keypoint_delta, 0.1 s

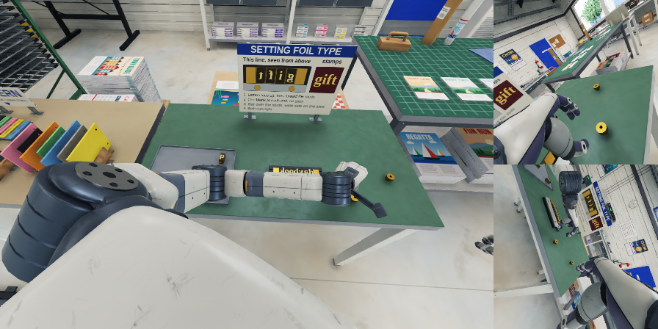R 524 440 57, 34 91 25, -41 -10 91, 96, tips 15 -12 123, 21 106 124, 4 106 125, -13 107 122, -28 104 102. L 342 565 328, 27 95 16, -65 30 -70, 46, tips 15 -16 125, 24 -78 126, 6 -78 126, -10 -41 66, -22 -39 59. Base. Head 37 54. Camera 649, 0 81 59, 100 0 0

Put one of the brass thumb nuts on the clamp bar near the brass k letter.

R501500500499501500499501500t500500500i500500500 L542503503462498489473519470t500498499i500502500m500502500r500500500l500500500 B500500500 E501499
